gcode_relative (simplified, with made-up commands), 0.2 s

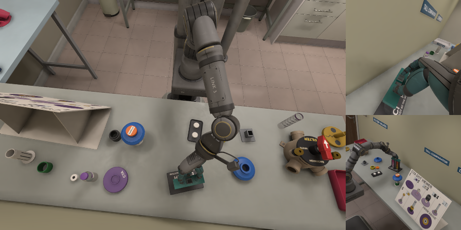R 622 2 142, 48 16 -86, 30 -95 -1, 19, tips 12 17 104, 13 62 105, 5 37 62. Base. Camera 645 -67 680, -42 -2 -91, -10 99 3

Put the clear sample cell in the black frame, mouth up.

G91 G1 X1.0 Y0.3 Z15.3 A0.0 B0.0 C0.0 S38.3
M100 (thumb) 0.0 -8.0 0.0
M100 (index) 0.0 9.0 0.0
